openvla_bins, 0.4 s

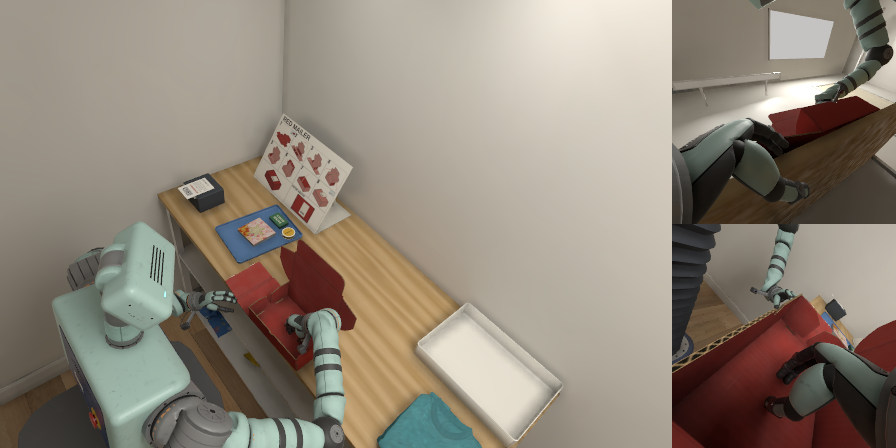R -126 344 1339, -11 70 71, -68 -57 46, 27, tips 12 20 104, 17 59 105, 4 60 105. L -343 269 1438, 94 30 18, -34 65 68, 50, tips 12 -8 105, 18 -71 105, 4 -70 105. Base. Camera 2012, 11 -70 -70

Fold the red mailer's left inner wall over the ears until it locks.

128 128 128 128 128 128 91 128 128 128 128 128 128 128 128 128 128 114 118 128 128 142 202 128 128 128 128 128 128 128 124 127 128 128 128
